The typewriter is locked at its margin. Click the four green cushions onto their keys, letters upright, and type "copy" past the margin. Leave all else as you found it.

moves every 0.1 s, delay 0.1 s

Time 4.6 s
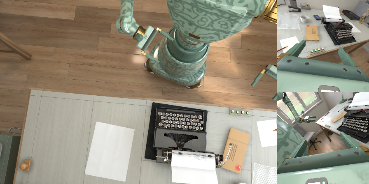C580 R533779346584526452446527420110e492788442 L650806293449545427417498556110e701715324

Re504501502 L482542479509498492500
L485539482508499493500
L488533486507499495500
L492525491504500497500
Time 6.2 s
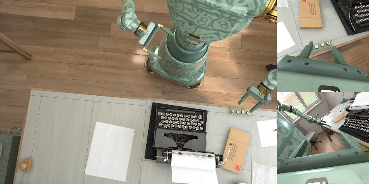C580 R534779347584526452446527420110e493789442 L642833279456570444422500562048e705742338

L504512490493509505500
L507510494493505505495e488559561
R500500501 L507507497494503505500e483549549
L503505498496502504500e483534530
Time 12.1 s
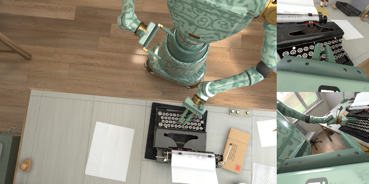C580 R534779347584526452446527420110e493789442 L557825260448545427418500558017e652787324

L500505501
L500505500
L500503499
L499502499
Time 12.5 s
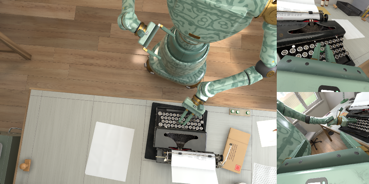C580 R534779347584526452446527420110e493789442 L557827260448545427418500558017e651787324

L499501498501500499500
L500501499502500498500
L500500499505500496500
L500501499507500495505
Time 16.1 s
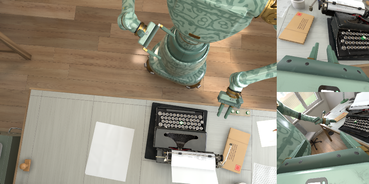C580 R534779347584526452446527420110e493789442 L615829269477558422404499528028e690768333

L554509507500491499503e522475508
L554510506500491499500
L553511507500492500500
L548512507500493500500
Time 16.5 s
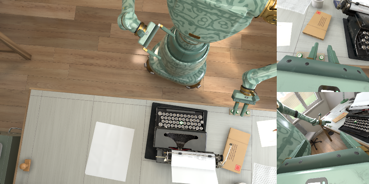C580 R534779347584526452446527420110e493789442 L638833272486558419401500517031e699757337

L541512506500493499500
L529512504500495499500
L518511502500497500500
L508507501
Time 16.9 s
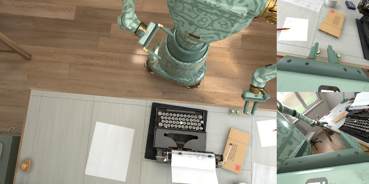C580 R534779347584526452446527420110e493789442 L651838273492557419400500510031e701755339

hold
L500500500
L500500500
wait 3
L501501500500500500491
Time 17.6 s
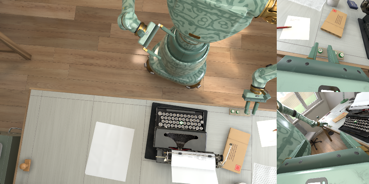C580 R534779347584526452446527420110e493789442 L652839273492558419400500509031e701755339

L502503501500501500500
L503504501
L502505501500501500500
L501506500
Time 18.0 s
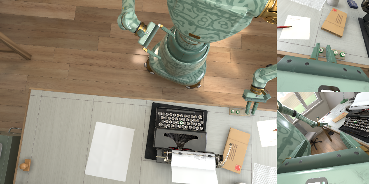C580 R534779347584526452446527420110e493789442 L652840273492557419401500510022e701755339

L500506500
L500504500
L500503501
L500502501
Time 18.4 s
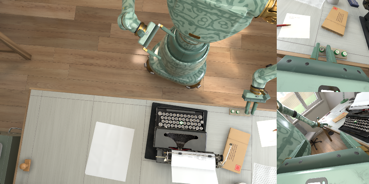C580 R534779347584526452446527420110e493789442 L653842273491557419401500511022e700757340

hold
L500501500
L500500500500500500492
hold
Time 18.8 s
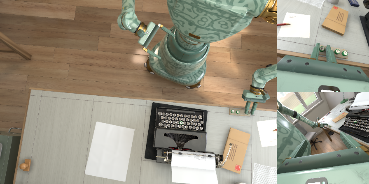C580 R534779347584526452446527420110e493789442 L653843274491558419401500511022e700758340

hold
hold
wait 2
L500495500
L498490500
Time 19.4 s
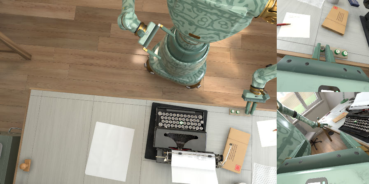C580 R534779347584526452446527420110e493789442 L652842274491557419401500511017e700757340

L489483499
L477479497499501500500
L464479495498502500500
L455483495498502500500
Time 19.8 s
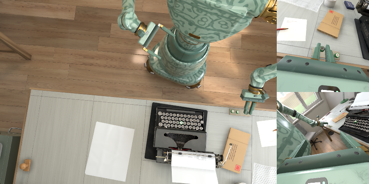C580 R534779347584526452446527420110e493789442 L644835273490557418401500512017e700757338

L450485494498502500500
L448486494498502501500e478528493
L448487494498502501500
L448488494498502500500
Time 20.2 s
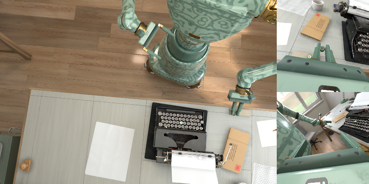C580 R534779347584526452446527420110e493788442 L623829270488554417401500514017e691768336

L448490495498502500500
L448491495498502501500
L448491495498502501500
L448492495498502501500e459524490
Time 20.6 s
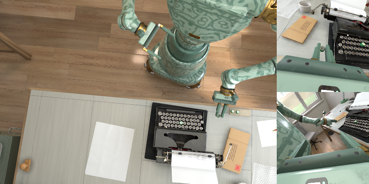C580 R534779347584526452446527420110e493788442 L601825268485552416401500517017e676781334

L448493495498501500500e457521489
L448493495498501500500
L448493495498502501500
L448494495498502501500
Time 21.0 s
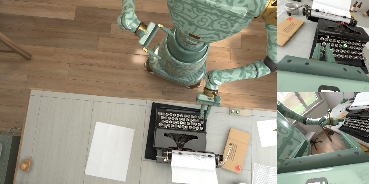C580 R534779347584526452446527420110e493789442 L579823266484550415402500519017e657789330

L448495495498502501500
L447496496498502500500e453504493
L447498496498503500500e453500493
L449499495498503501500e453498495
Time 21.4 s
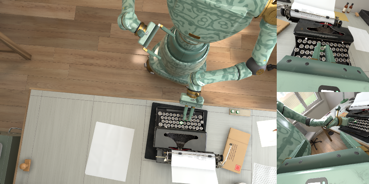C580 R534779347584526452446527420110e493789442 L556821264481547414402501522017e637791328

L454502496e457497498
L461504497499502501500
L472507498
L484509499
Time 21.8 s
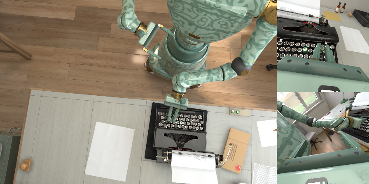C580 R534779347584526452446527420110e493789442 L540823262479545413403500524017e621790328

L494506500
L499503500
hold
hold
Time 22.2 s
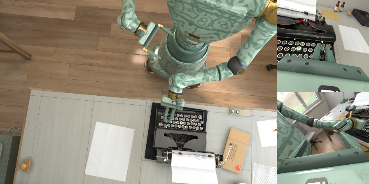C580 R534779347584526452446527420110e493789442 L538825262479545413403500524017e618789328

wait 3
L500503501
L501506501499500500500
L501506501
L500505500
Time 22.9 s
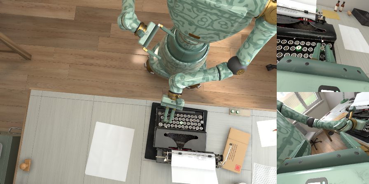C580 R534779347584526452446527420110e493789442 L538827262479545413403500524017e618790329

L500503499
L500502499
L500501498501500500500
L500500499503500499500
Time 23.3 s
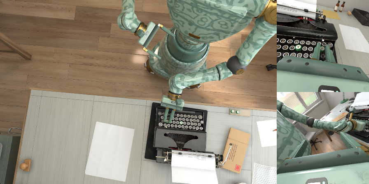C580 R534779347584526452446527420110e493789442 L538828262479545413403500524017e618790329

L500500499506500498500
L500500500509500498505
hold
hold
